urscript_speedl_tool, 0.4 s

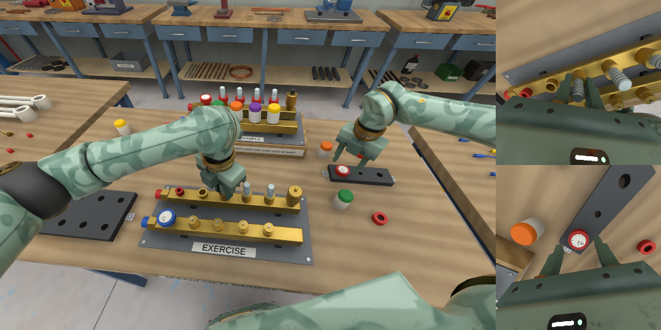R 305 441 376, 0 100 0, 69 0 -72, 58. L -62 420 264, -2 100 1, 78 2 -62, 26. Base. Head -14 50. Camera 1381, 0 77 64, 100 0 0

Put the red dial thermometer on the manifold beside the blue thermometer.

speedl(in_tool([0.000, 0.000, 0.000, 0.00, 0.00, 0.00]), a=5) # right
rq_move(122) # right
speedl(in_tool([0.001, 0.000, 0.001, -0.01, -0.01, 1.41]), a=5) # left
rq_move(216) # left
set_base([0.000, 0.000, 0.000])
set_head([0.00, 0.00])
